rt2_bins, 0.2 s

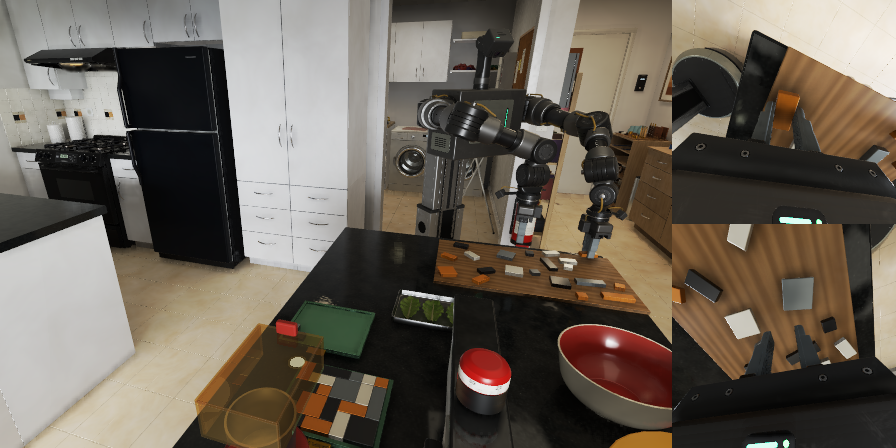R 523 -211 1013, 0 0 -100, -62 79 0, 30. L 606 30 945, 0 -1 -100, 86 -52 1, 25. Base. Camera 1292 -1223 1496, -85 39 -36, 41 91 0

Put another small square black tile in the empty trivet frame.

0 124 147 123 128 128 137 167 123 139 154 128 128 128 207 128 128 128
